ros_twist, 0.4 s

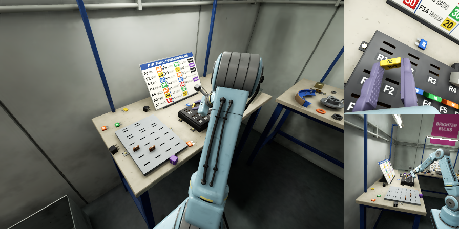R 456 -393 101, 80 11 -59, 44 -77 46, 28. Base. Head -38 38. Camera 7 131 562, 61 -49 -62, -62 -78 0

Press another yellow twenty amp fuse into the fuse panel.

twist: {linear: {x: -0.059, y: -0.039, z: -0.016}, angular: {x: 1.08, y: -0.15, z: -0.94}}
gripper: {position: 0.000}
cmd_vel: {linear: {x: 0.000, y: 0.000}, angular: {z: 0.000}}
head: {pan: 0.00, tilt: 0.00}
